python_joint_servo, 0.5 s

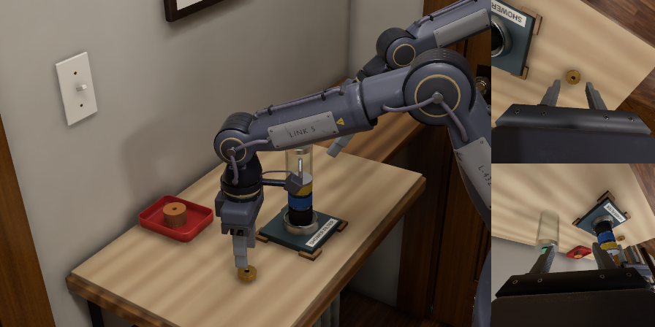R joints -26 19 1 101 -18 34 -2, 506 -17 1015, 47 35 -81, -59 81 1, 72. L joints -25 40 -45 75 8 70 0, 545 274 931, 0 0 -100, -24 97 0, 48. Torso joints 436. Camera 92 1058 1627, 43 -76 -50, -88 -47 -5
right.servo_j([-0.451, 0.335, 0.020, 1.768, -0.308, 0.591, -0.029])
right.gripper.move(0.072)
left.servo_j([-0.433, 0.699, -0.781, 1.307, 0.138, 1.221, -0.002])
left.gripper.move(0.048)
torso.move(0.436)

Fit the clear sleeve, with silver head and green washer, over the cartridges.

right.servo_j([-0.404, 0.404, -0.034, 1.612, -0.312, 0.744, -0.023])
left.servo_j([-0.434, 0.697, -0.781, 1.309, 0.137, 1.220, -0.002])
